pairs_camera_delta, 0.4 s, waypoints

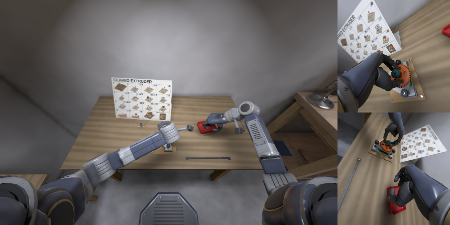R 247 102 707, -1 64 77, -94 -26 21, 11, tips 17 29 107, 18 65 108, 6 44 74, -10 40 66, -21 39 59. L -4 129 712, 0 64 77, 21 75 -63, 36, tips 15 -21 124, 24 -73 125, 6 -72 125, -10 -41 60, -22 -40 54. Base. Head 0 50. Camera 734, 0 -64 -77

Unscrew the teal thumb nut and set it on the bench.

R: position x=+0 y=+0 z=+0 rotation rx=+0.0 ry=+0.1 rz=-0.1 grip=+1 thumb thumb_x=+0 thumb_y=+0 thumb_z=+0 index index_x=-1 index_y=+0 index_z=+0 middle middle_x=+0 middle_y=+0 middle_z=-1 ring ring_x=+0 ring_y=+0 ring_z=+0 little little_x=+0 little_y=+0 little_z=+0 | L: position x=+0 y=-1 z=+1 rotation rx=-0.1 ry=+29.4 rz=+35.4 grip=+1 thumb thumb_x=+0 thumb_y=+0 thumb_z=+0 index index_x=+0 index_y=+0 index_z=+0 middle middle_x=+0 middle_y=-1 middle_z=+0 ring ring_x=+0 ring_y=+2 ring_z=+5 little little_x=+0 little_y=+0 little_z=+3 | base forward=+0 left=+0 turn_left=+0.0
